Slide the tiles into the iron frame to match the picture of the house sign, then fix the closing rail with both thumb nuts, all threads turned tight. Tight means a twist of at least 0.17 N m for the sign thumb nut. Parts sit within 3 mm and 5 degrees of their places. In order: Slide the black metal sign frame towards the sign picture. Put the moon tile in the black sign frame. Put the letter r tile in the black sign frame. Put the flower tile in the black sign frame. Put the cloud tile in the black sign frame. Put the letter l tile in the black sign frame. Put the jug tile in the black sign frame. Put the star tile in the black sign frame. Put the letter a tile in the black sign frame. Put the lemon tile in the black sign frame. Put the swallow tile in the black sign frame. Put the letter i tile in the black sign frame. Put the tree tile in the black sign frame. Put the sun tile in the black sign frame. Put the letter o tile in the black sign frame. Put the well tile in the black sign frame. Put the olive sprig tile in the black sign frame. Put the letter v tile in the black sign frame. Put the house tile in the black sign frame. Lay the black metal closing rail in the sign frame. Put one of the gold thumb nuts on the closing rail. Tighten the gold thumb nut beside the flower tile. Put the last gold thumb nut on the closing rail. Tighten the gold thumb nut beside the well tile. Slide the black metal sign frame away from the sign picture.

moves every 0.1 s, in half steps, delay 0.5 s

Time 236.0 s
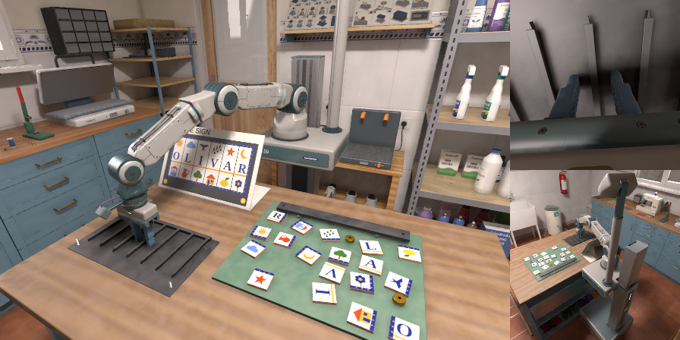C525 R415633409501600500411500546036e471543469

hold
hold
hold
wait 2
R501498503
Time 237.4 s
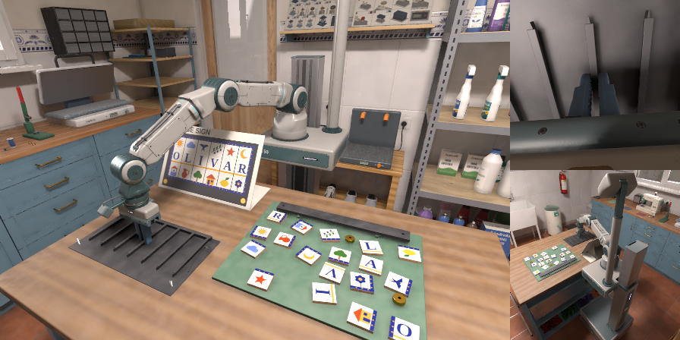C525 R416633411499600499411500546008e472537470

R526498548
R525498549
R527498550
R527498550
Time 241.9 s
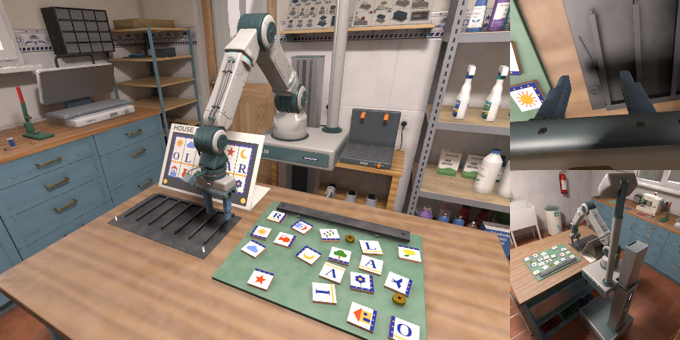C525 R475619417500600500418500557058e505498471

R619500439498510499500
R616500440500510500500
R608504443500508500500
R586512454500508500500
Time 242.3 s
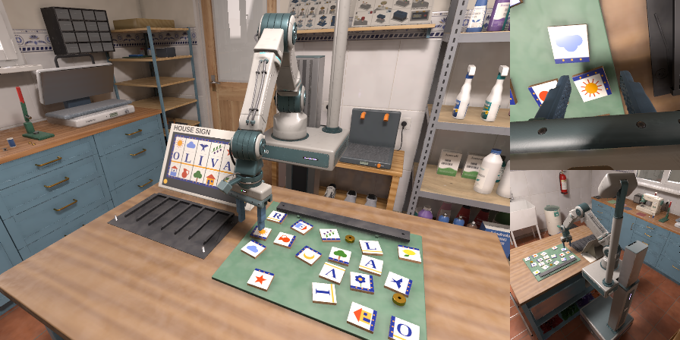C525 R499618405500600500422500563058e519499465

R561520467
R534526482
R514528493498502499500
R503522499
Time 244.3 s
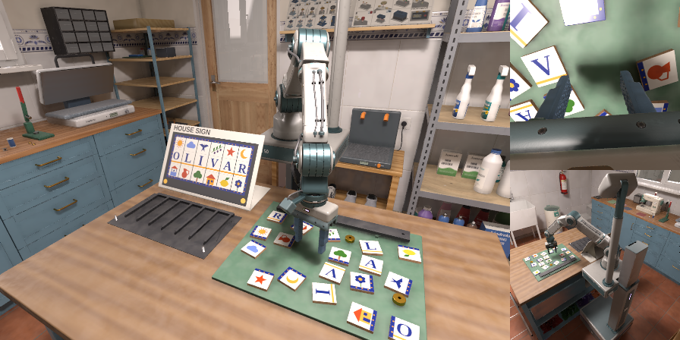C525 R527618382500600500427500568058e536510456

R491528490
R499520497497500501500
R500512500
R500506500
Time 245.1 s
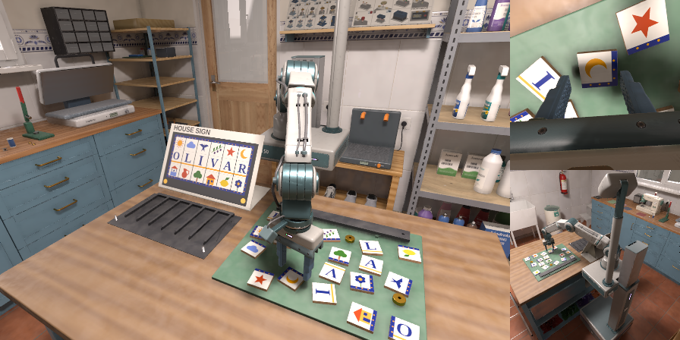C525 R518625369500600500425500566058e529528448

R495512502
R493516501
R493516501
R496516500
R497516501
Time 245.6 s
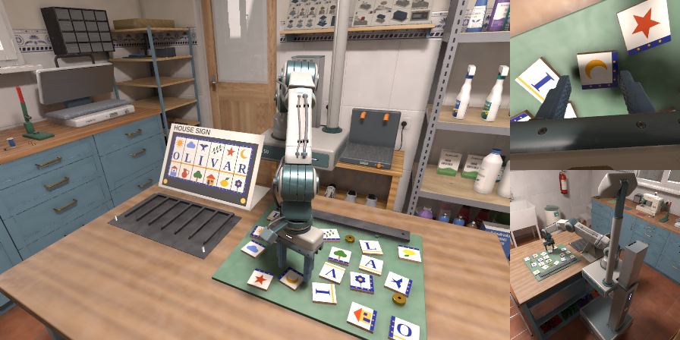C525 R517625369500600500425500566058e529529448

R500516500
R500516500
hold
R500502500
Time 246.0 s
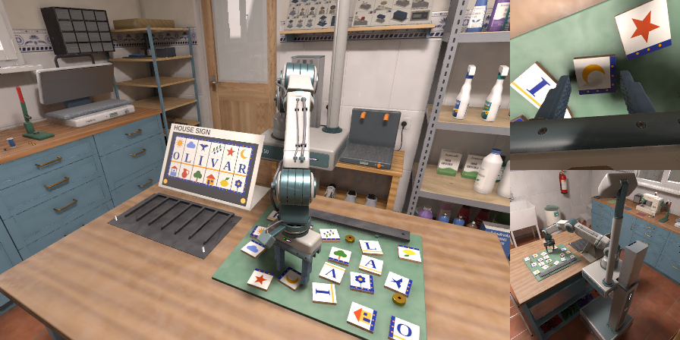C525 R516629370500600500425500566058e528530447

hold
hold
R500500500500500500460
R500500500500500500460
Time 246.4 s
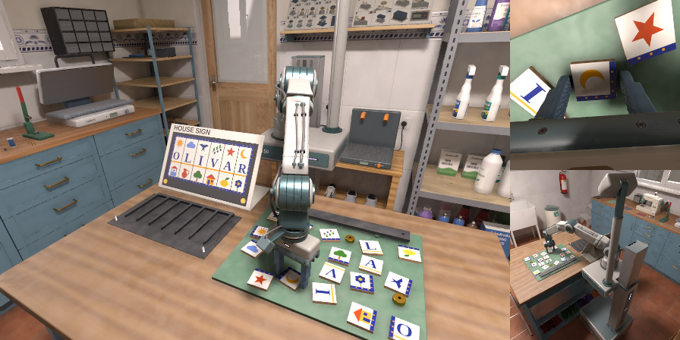C525 R516631370500600500425500566058e528532447

R500500500500500500460
R500500500500500500490
R500500500500500500490
R500500500500500500490
hold
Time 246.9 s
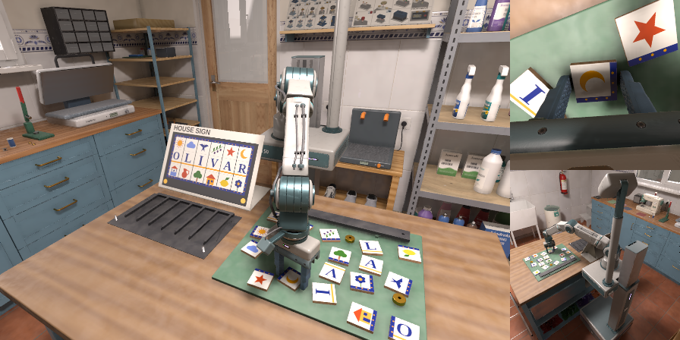C525 R516631370500600500425500566049e528532447

hold
R500492500
R500476500
R495454502500502500500
R486436507500508500500
R469440517501518498500
R448456526501528498500
R421478539500542500500
R400492547500556500500
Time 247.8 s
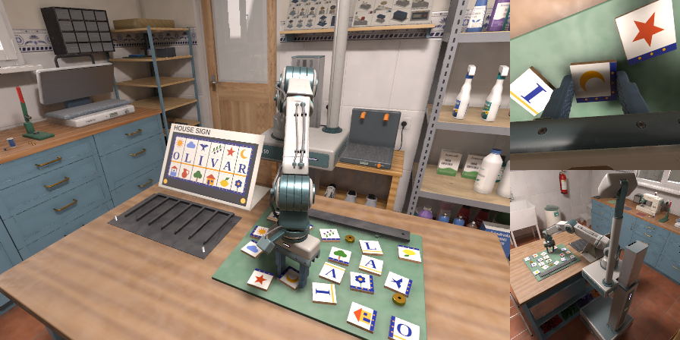C525 R516627369500600500425500566049e528529448

R387498557502564501500
R382500559500568500500
R380500558500568500500
R380500558500568500500
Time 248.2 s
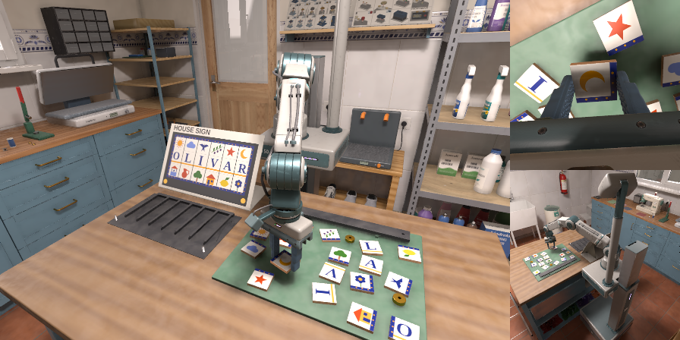C525 R509618373500600500435501576049e524521451

R380500558502566501500
R383500557500566500500
R392500552500562500500
R407502546500552500500
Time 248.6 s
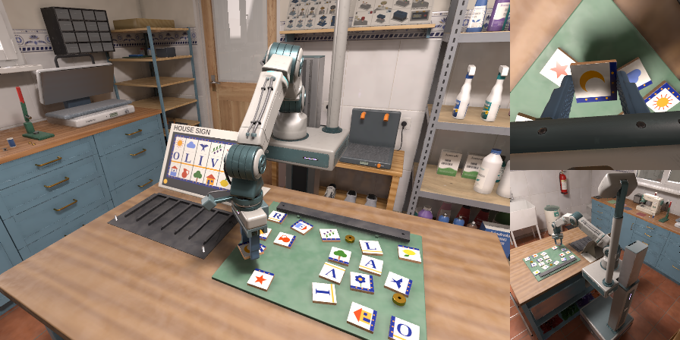C525 R486618384500600500475500597049e516516455

R432514534500538500500
R456532523500526500500
R478544512500514500500
R491542505
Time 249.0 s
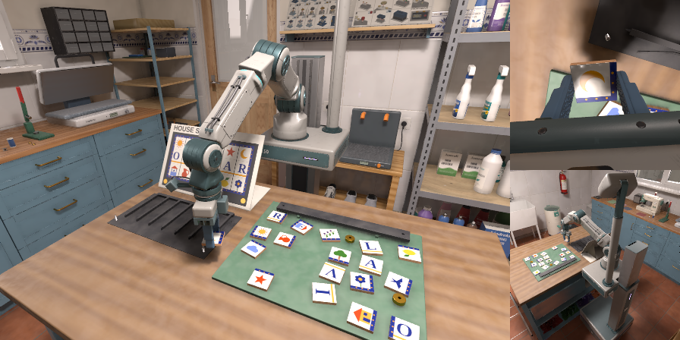C525 R460618396500600500526500597049e506517458

R498530499499500502500
R500518500
R501508498
hold
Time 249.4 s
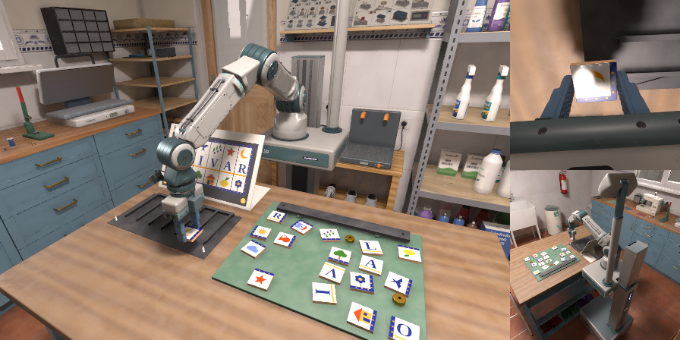C525 R450622401500600500545500589049e500521458

hold
R500500500
hold
hold
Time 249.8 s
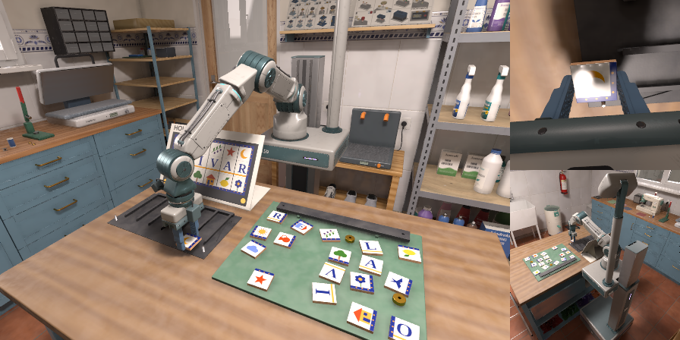C525 R449628401500600500545500589049e500523457

R499504502
R499508502
R499512502
R500512500
R500514500
R500512500500502500500
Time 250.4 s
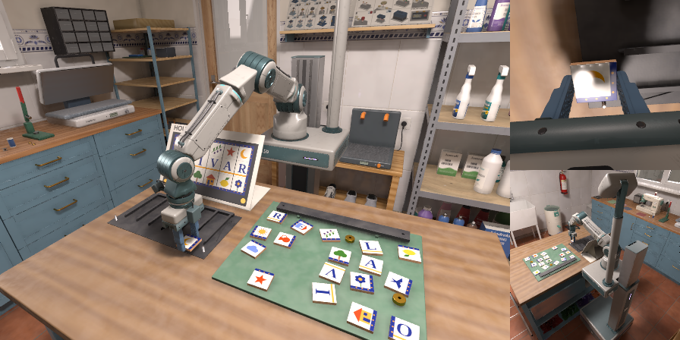C525 R449628401500600500545500589049e500524457

R500512500
R499510502
R502506505
R505502509
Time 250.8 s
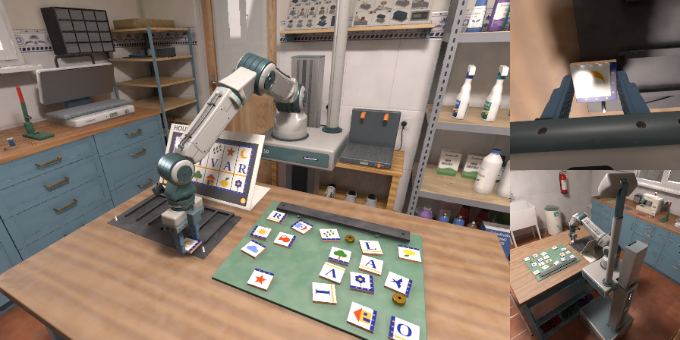C525 R449631402500600500545500589049e499525456

R506498511
R508500512
R506500511
R506500511
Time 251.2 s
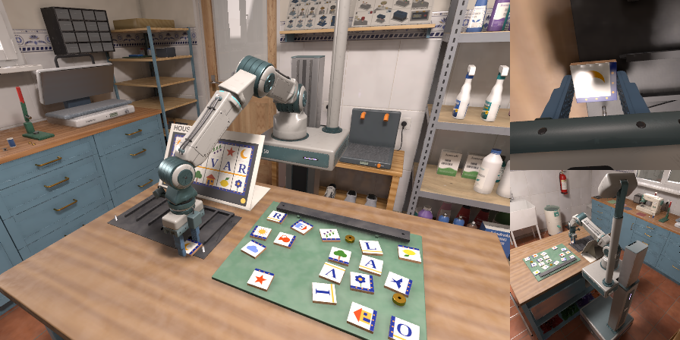C525 R449633402500600500546500589049e499526456

R506500511
R506498511
R506498511
R507500509
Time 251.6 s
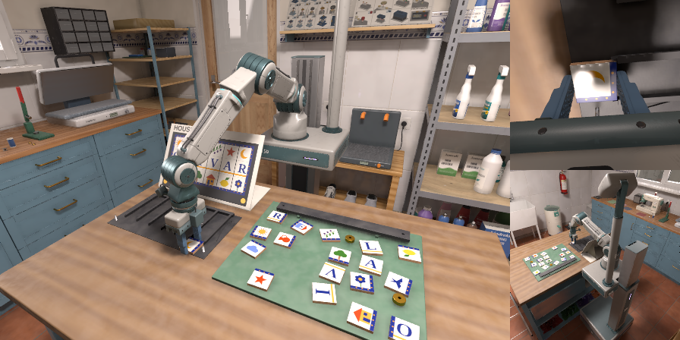C525 R450633404500600500546500589049e500524457

R506500511
R506500511501500498500
R506498511
R506500511
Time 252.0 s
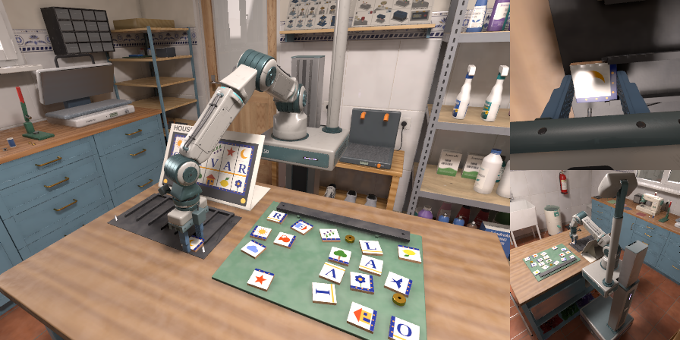C525 R451633407500600500546501589049e500522457

R506500511
R506500511
R506500511
R506498511
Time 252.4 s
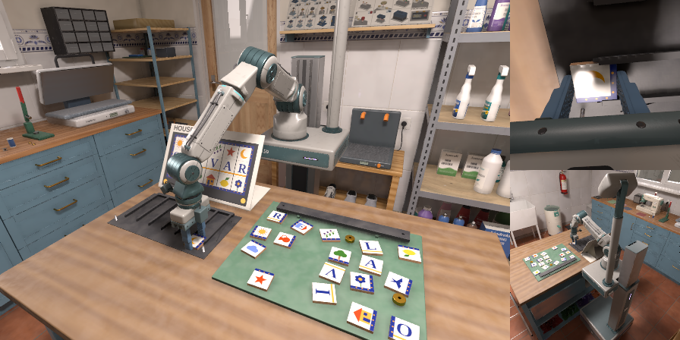C525 R453633409500600500546500589049e501520458

R506498511
R506500511
R506500511
R506500511
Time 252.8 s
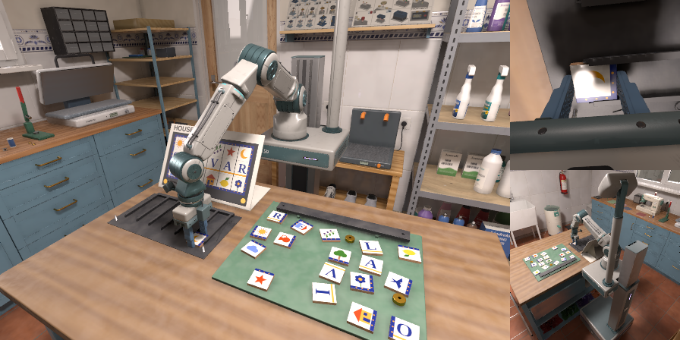C525 R454633411500600500546500589049e501518459

R506498511
R506500511
R506500511
R504500510
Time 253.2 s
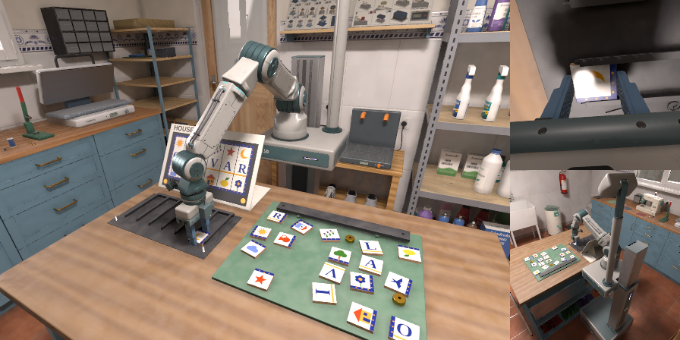C525 R455633413500600500546500589049e502516459

R504498510
R504498510
R502500505
hold
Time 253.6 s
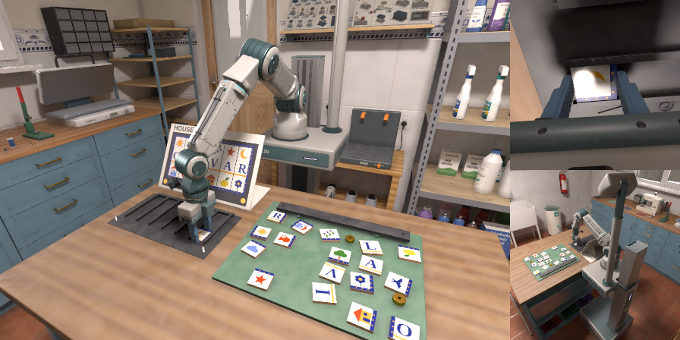C525 R456633415500600500546500589049e502515460

hold
R500500500500500500510
R500500500500500500508
hold
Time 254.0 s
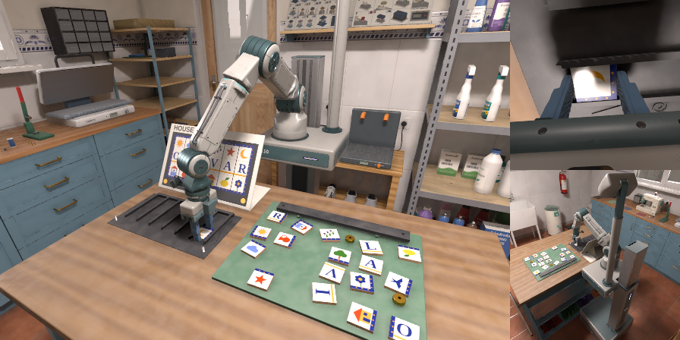C525 R457633417500600500546500589049e502513461

hold
hold
hold
hold
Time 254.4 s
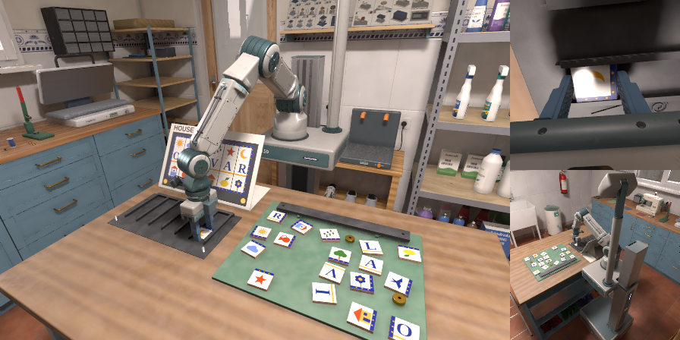C525 R457633417500600500546500589058e502514461

hold
R499490502
R500476500
R504454502500498500500
R510434502500492500500
R522432505500482500500
R539450510500468500500
R563474515500450500500
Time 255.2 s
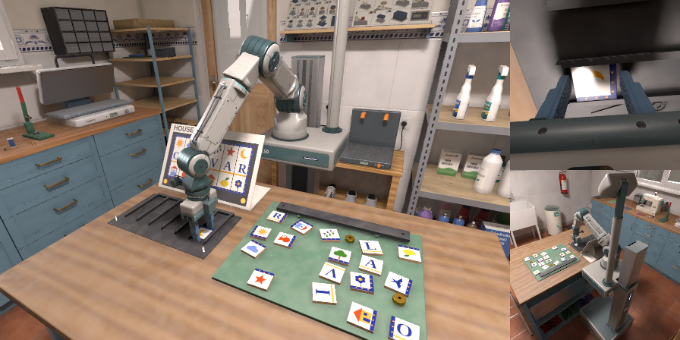C525 R457631417500600500546500589057e503512461

R584488522500432500500
R601496527500418500500
R610500528500410500500
R612500527500408500500
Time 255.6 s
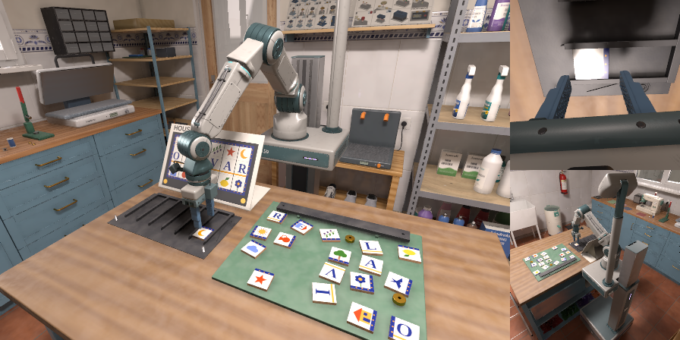C525 R461619418500600500535500594057e507503466

R612500527502408501500
R608500528502412501500
R601500527500418500500
R585504525500432500500
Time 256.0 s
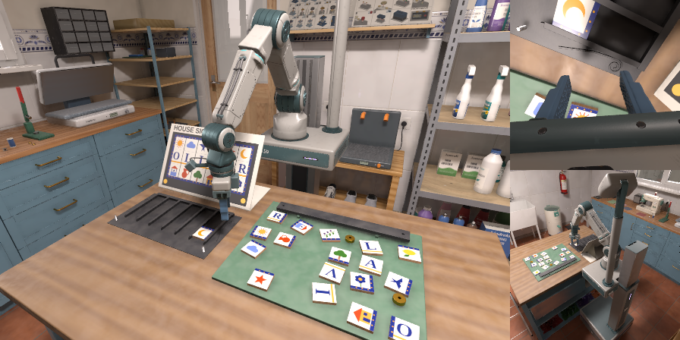C525 R480618423500600499482501598057e512494472

R564514518501448498500
R542522509501468498500
R519530506501484498500
R507526503500494500500
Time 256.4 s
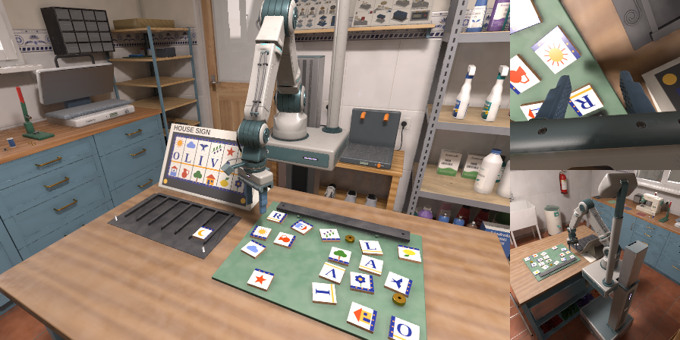C525 R501618429500600500428500570057e518487477

R502518501
R501510498
R498504499
hold
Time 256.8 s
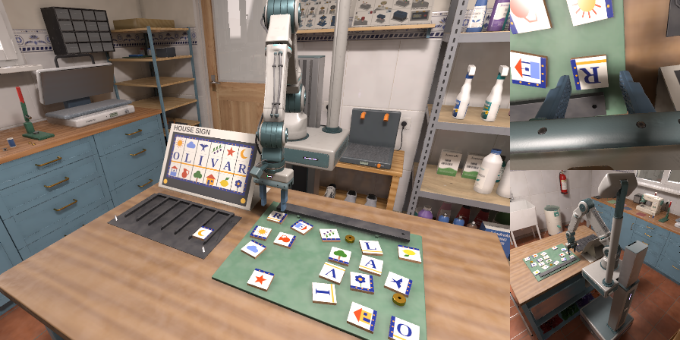C525 R511622432500600500413500548057e520488476

hold
hold
R503506499
R504514500
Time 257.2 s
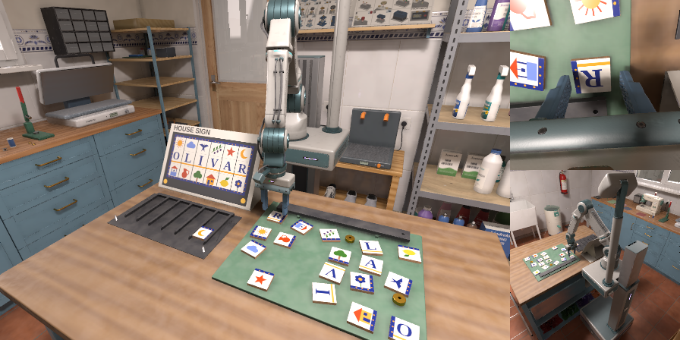C525 R511625432500600500412500548057e520489474

R507518499
R505518498
R503516499
R500516500
R502516501
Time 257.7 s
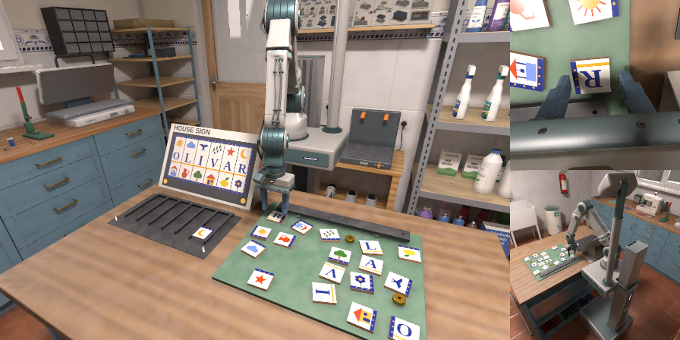C525 R511626432500600500412500548057e520490473

R500516500
hold
hold
hold
